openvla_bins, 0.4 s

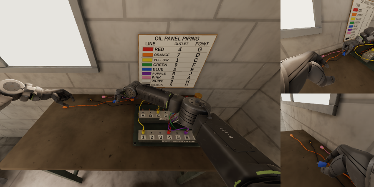R -161 45 671, -46 76 46, -41 -64 65, 5, tips 13 27 105, 14 50 106, 6 38 52, -8 35 48, -18 34 43. L -368 47 531, 62 69 38, -19 59 -78, 17, tips 13 -19 104, 12 -60 105, 5 -37 62, -8 -34 55, -18 -33 50. Base. Head 0 42. Camera 570, 0 -74 -67

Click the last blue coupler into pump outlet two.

137 96 96 147 91 89 0 128 125 129 127 132 130 128 127 130 128 129 128 128 128 129 183 124 126 127 123 138 54 128 128 128 128 128 128 128 128 128 128 128 128 128 128 128 128 128 128 128 128
